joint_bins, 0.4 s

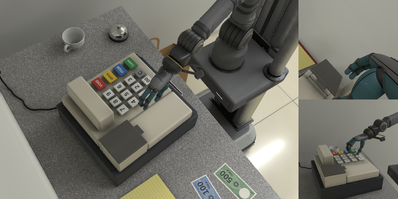R joints -15 -7 -2 113 -2 12 2, 530 121 1138, 41 10 -91, 88 19 42, 50, tips 13 8 104, 18 70 106, 3 70 105. Torso joints 531. Camera 894 579 2140, -31 -40 -86, -83 55 5

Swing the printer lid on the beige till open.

130 141 134 132 140 96 115 157 128 128 128 128 128 128 128 128 128 128
